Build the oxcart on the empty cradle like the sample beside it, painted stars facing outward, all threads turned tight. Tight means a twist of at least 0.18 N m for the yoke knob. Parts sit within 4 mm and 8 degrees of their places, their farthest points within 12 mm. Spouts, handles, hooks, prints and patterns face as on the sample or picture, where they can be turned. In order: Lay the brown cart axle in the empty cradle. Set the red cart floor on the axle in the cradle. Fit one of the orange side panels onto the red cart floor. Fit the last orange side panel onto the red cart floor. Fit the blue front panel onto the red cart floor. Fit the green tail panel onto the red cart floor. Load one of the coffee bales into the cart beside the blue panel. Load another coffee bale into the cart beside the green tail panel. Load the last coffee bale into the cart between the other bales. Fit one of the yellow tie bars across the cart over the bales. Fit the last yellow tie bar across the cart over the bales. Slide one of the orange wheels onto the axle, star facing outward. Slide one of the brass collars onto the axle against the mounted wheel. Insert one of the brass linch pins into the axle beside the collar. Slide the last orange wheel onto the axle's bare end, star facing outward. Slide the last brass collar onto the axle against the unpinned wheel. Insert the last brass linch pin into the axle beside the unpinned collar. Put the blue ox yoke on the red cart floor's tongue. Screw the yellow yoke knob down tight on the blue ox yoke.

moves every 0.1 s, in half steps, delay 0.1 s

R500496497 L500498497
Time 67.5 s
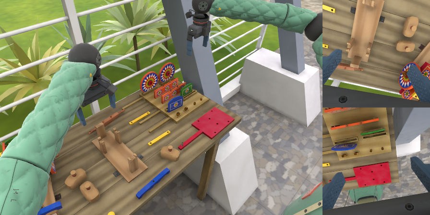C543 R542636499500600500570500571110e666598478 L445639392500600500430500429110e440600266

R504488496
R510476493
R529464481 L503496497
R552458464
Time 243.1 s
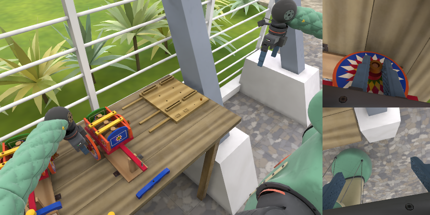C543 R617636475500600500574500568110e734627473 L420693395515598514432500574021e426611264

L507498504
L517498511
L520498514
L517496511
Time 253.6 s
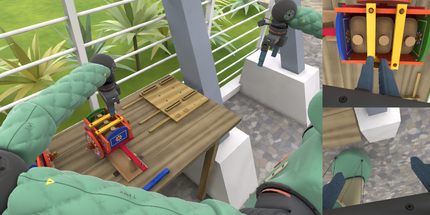C543 R617636475500600500574500568110e734627474 L446660415500600500447500585010e432583293

L415504436500482500500e492524444
L417512438500482500500e493528450
L430530446500484500500e493530462
L447548458499488502500e491530479
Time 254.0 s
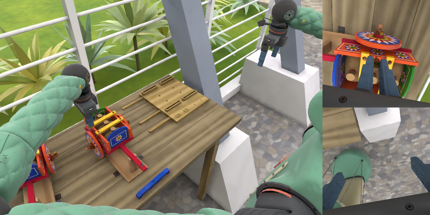C543 R618636475500600500574500568110e735627473 L428663401501600500436500576010e430589277

L470566477499494502500e488532498
L491572492e484544510
L501560498e483550511
L501540498e487538510
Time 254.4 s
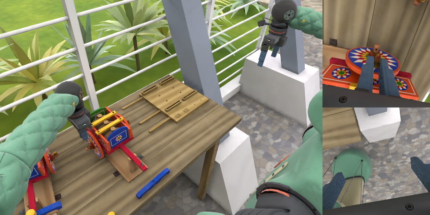C543 R617636475500600500574500568110e735627473 L423677398500600499433501574010e428596273

L501516498
L503502497
hold
hold
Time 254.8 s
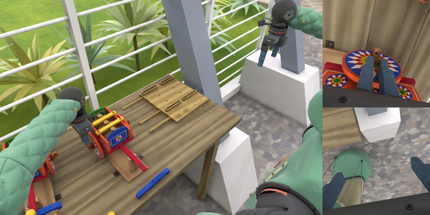C543 R617636475500600500574500568110e735627473 L423681397500600500433500574010e426601273

L500506497
L500514497
L500516497
L500512497
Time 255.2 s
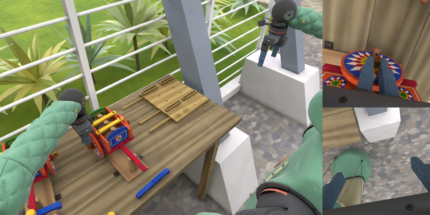C543 R617636475500600500574500568110e735627473 L423683398500600500433501574010e426602274

L500508497
L500506497
hold
L500500497
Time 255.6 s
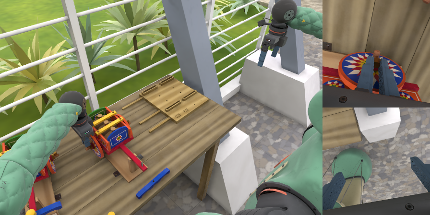C543 R618636475500600500574500568110e735627473 L423686398500600500433501574010e426603274

hold
hold
L501504498
L501512498
L500514497
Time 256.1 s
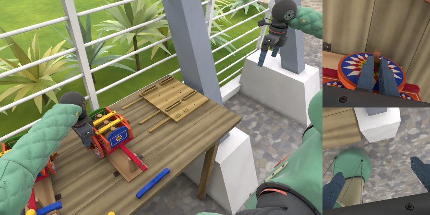C543 R618636475500600500574500568110e735627473 L423687398500600500433500574010e426603274

L500510497
L500504497
L500502497502500501511
hold
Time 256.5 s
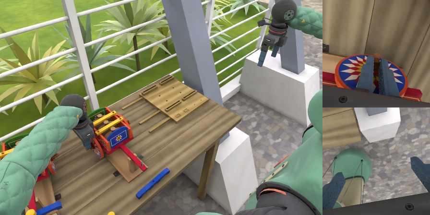C543 R617636475500600500574500568110e735627473 L423689398500600500433500574010e425604275

hold
hold
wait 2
L501488498
L501476498
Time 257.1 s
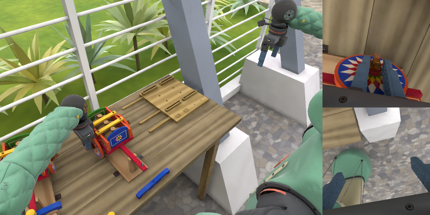C543 R617636475500600500574500568110e735627473 L423690398500600500433500574021e425604274

L500458497
L500442497e506478505
L500432497e507474504
L504430495500502500500e506478502
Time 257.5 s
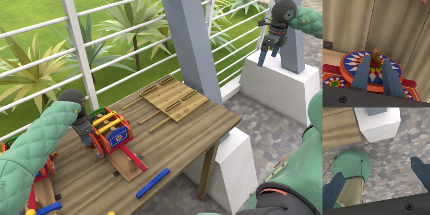C543 R617636475500600500574500568110e735627473 L423681398500600500433500574021e426601273

L518432491503520497500e505484497
L536438488502540494500
L547456485502552494500
L553472484504560493521
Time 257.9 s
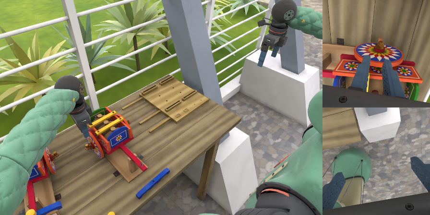C543 R618636475500600500574500568110e735627473 L427667396502600501445500583021e428597270

L554484483502562491500
L555490481502562491500e498506499
L555494481502564491500e499502504
L555494481501564490500
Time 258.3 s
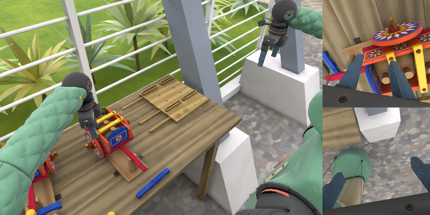C543 R617636475500600500574500568110e734627473 L438663393508600501488500599042e428599267

L554496480498562490500
L555500478498562490500
L555502478496562492500
L555504478495562493500e495502525
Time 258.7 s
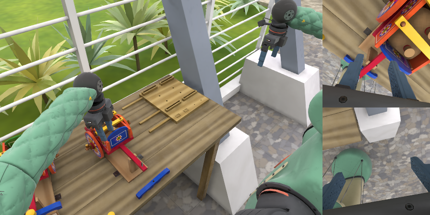C543 R618636475500600500574500568110e734627473 L451663389514599495536500593042e428601267

L554506480495564493500e497496529
L551506480494562492500e495498530
L551508477492564494500e494502535
L549510479494562495500e495502537
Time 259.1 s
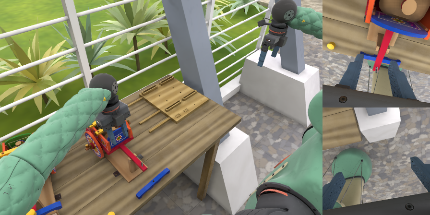C543 R618636475500600500574500568110e734627474 L462664385514598484575500566042e427600271

L551512477493562496500e495500540
L551514477493562496500e496498541
L549516479491562498500e497496544
L548518480491562498500e497500550
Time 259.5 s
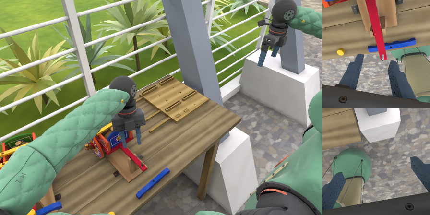C543 R617636475500600500574500568110e734627473 L473667381506596474597500524042e426600278

L548520480490562499500e496502551
L546524479492562501500e499500554
L545530481493562502500e500500555
L545534483493560502500
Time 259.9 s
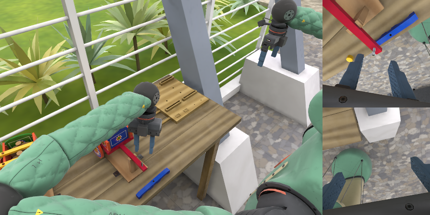C543 R618636475500600500574500568110e734627474 L484672377491594467597500476042e426599288

L547548485492562504500
L541560485493556505500
L529576488496538502500e496532557
L514578493499520502500e495538543
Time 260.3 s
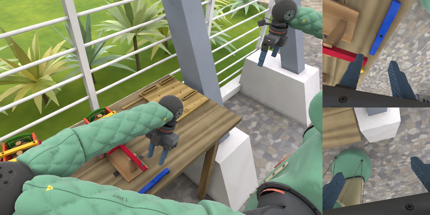C543 R618636475500600500574500568110e734627474 L494683374474592470576500435042e426602301

L505562497e494536529
L501540498e494524516
L500516497
hold
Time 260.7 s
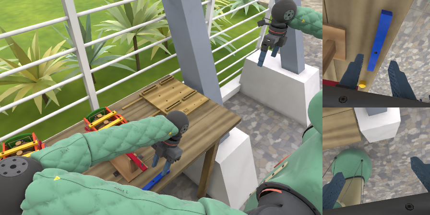C543 R617636475500600500574500568110e734627474 L496697374471591471570500429042e425608307

L501498498
hold
hold
hold
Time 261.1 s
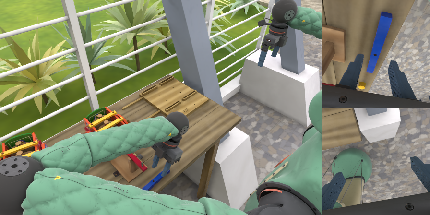C543 R618636475500600500574500568110e734627474 L496698374471591471570500429042e425609308

L500508497
L500520497
L500532497
L500542497
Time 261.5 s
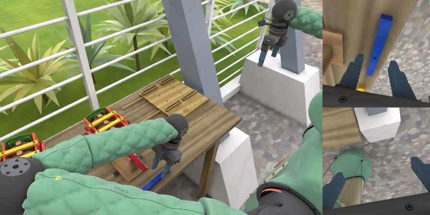C543 R618636475500600500574500568110e734627474 L496701374471591471570500429042e425610308

L500540497
L500532497
L500518497
hold
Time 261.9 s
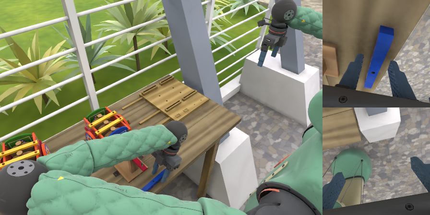C543 R617636475500600500574500568110e734627474 L496710374471591471570500429042e424616310

hold
L501498498501500498460
L500498497501500498460
L500498497500500500460
hold
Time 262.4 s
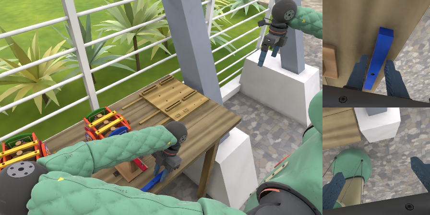C543 R618636475500600500574500568110e734627474 L496710374471592472570500429019e424617310

hold
hold
L500486497
L500470497e504480501
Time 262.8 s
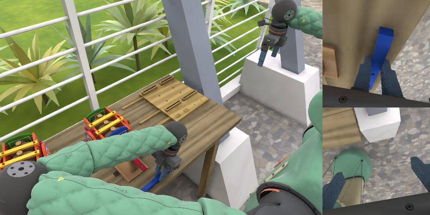C543 R618636475500600500574500568110e734627474 L496710374471591471570500429017e424617310

L500448497e507466495
L500428497e506460484
L501422496e507460482
L500418497e507458482
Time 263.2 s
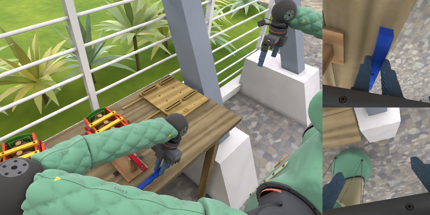C543 R618636475500600500574500568110e734627474 L496697374471591472570500429017e425610307

L498416499e508456481
L498418499e510458482
L489434501500502500500e507470480
L476448506
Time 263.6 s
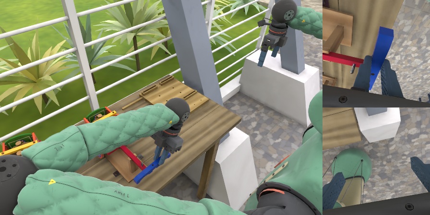C543 R618636475500600500574500568110e734627474 L495680374471592472570500429017e426600302

L463468510500502500500
L457480514500504500500
L465494510499504502500
L481502504
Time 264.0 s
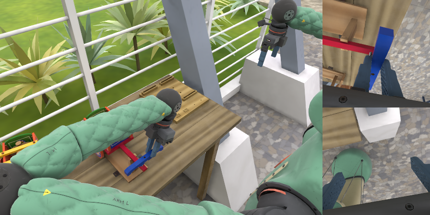C543 R617636475500600500574500568110e734627474 L487674377471592472568500427017e427598296

L492500501502502501500
hold
hold
hold
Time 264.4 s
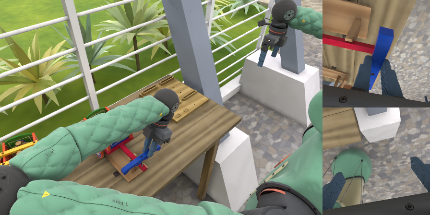C543 R618636475500600500574500568110e734627474 L486674377470591473567500426017e426598295

L500514497
L497526497500498500500
L497524497e497510510
L500516497
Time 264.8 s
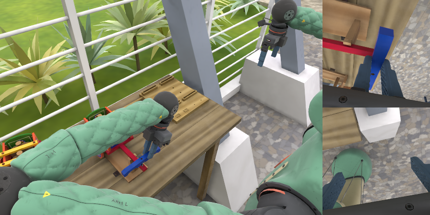C543 R617636475500600500574500568110e734627474 L485678377470591472568500427017e426600296

L503510497
L501506496
L500504497
hold
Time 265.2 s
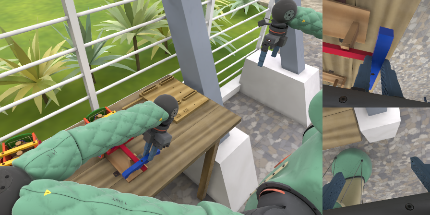C543 R618636475500600500574500568110e734627474 L486681377470591472568500427017e426601296

hold
hold
L500506497
L500514497
L500518497
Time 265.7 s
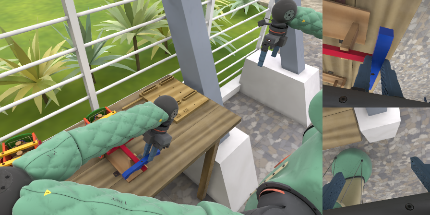C543 R618636475500600500574500568110e734627474 L486682377470591472568500427017e425601297

L500514497
L500510497
L500504497500500500511
hold
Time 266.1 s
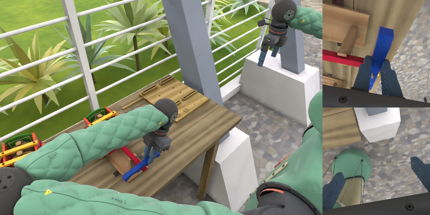C543 R617636475500600500574500568110e734627474 L485685377470591472568500427017e425603298

hold
hold
hold
hold
L500474497
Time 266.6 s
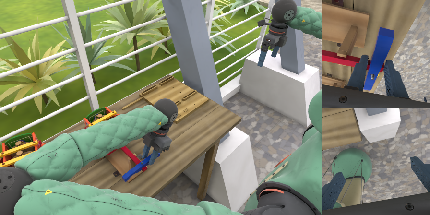C543 R617636475500600500574500568110e734627474 L485685377470591472568500427028e425604298

L500450494501498498500
L491444482504482495500e504478459
L480450465507464495500
L472470453510450495500
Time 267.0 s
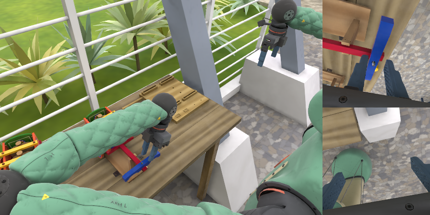C543 R618636475500600500574500568110e734627474 L485677376473592472572500431028e426600292

L467488449512442492522
L464500449512438492500
L464506449512438495500e507534399
L466510448514438499500e514534397
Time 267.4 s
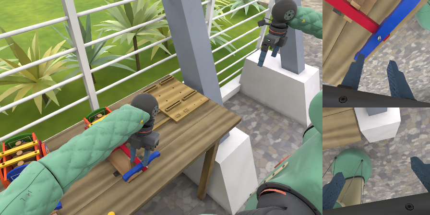C543 R617636475500600500574500568110e734627474 L478674366490596472594500466049e426605270

L466514450514440499500e517540399
L463518451514440502500
L460522451513440503500
L459528450513438503500
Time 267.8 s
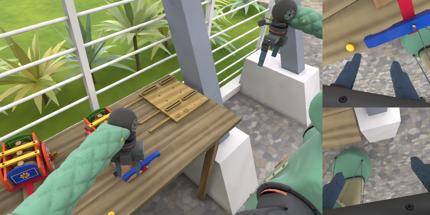C543 R618636475500600500574500568110e735627473 L470677355502598481599500513050e430614246

L460532451515438504500
L460540451514438509500
L461546454511440509500
L464556456509446508500
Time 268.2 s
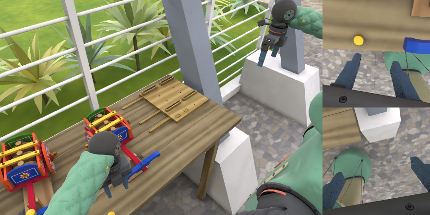C543 R617636475500600500574500568110e734627474 L461685344505600493582500558050e438627223

L468564463508454509500
L479556475505472507500
L492538488502488504500
L500518497
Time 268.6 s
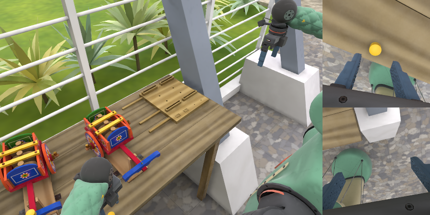C543 R617636475500600500574500568110e734627474 L454698336501600500558500581050e446635211

hold
hold
hold
hold
hold
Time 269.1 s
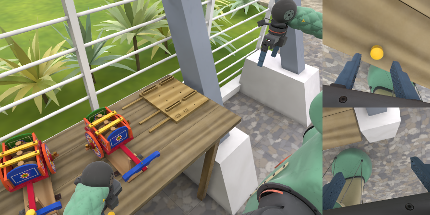C543 R617636475500600500574500568110e734627474 L454701336500600500557500582050e446635211

L502496501
hold
hold
L501498498
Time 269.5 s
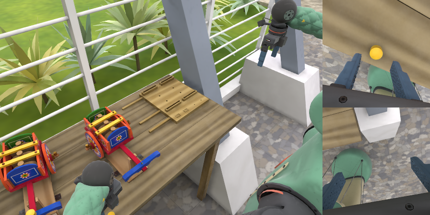C543 R617636475500600500574500568110e734627474 L454700336500600500557500582050e446635211

hold
L501500498
L501506498
L501514498
L501524498
L503534500
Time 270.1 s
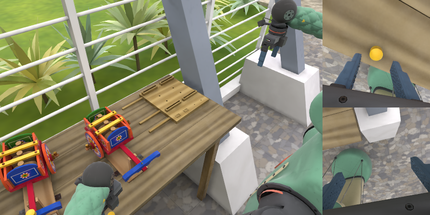C543 R617636475500600500574500568110e734627474 L454702336500600500557500582050e446636211

L501534498
L501530498
L501522498
L501514498
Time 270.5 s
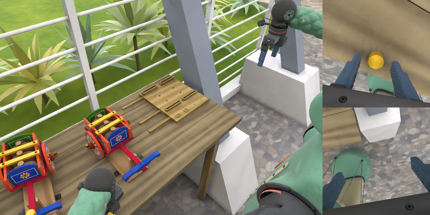C543 R617636475500600500574500568110e734627474 L454710337500600500557500582050e445636212

L501508498
hold
hold
L500498500500500500460
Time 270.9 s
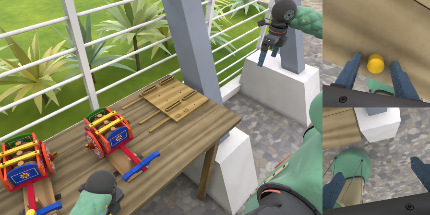C543 R617636475500600500574500568110e734627474 L454712337500600500557500582050e445637213

L500498500500500500460
L501498498500500500460
L501498498500500500475
hold
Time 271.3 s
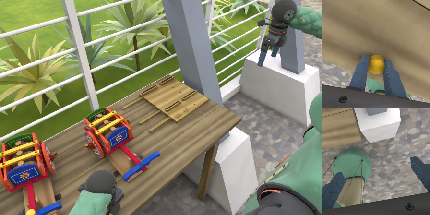C543 R617636475500600500574500568110e734627474 L454712337500600500557500582024e445637213

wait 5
L501484498
L501468498
L503444500500498500500
Re495500503 L506420505500494500500e496482505
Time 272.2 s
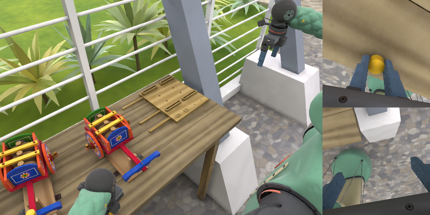C543 R617636475500600500574500568110e734627474 L454709337500600500557500582024e445636212

L516408519500484500500e485472521
L525402532500474500500e475462539
L530420539500468500500
L533442541500464500500
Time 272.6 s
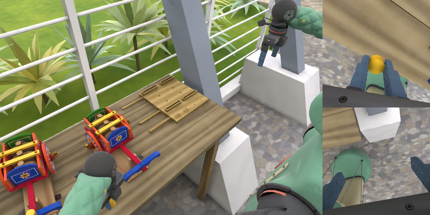C543 R617636475500600500574500568110e734627474 L457691341500600500547500588024e443631215

L533454541498464499500
L533460541501464498500
L533466541501464498500
L533470541500464500500
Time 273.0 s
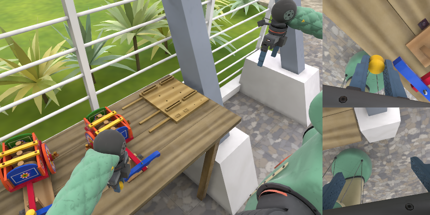C543 R617636475500600500574500568110e734627474 L464680350500600500521500598024e437623227

L532474543500464500500e476456566
L532478543500464500500
L535480542500462500500
L533484541501464498500
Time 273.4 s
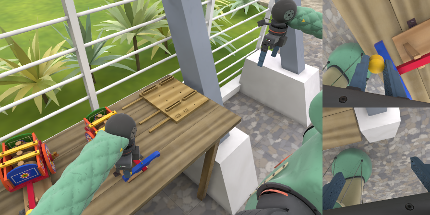C543 R617636475500600500574500568110e734627474 L471675360500600500493500600024e432615240

L533488541501464498500
L530492539500466500500e487468565
L525500532502470501500e491474558
L519506521502480501500e492486540
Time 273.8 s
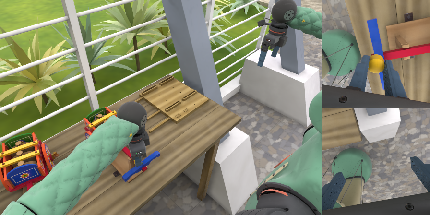C543 R617636475500600500574500568110e734627474 L478673369500600499466501594024e429608254

L511506509501490498500
hold
hold
hold
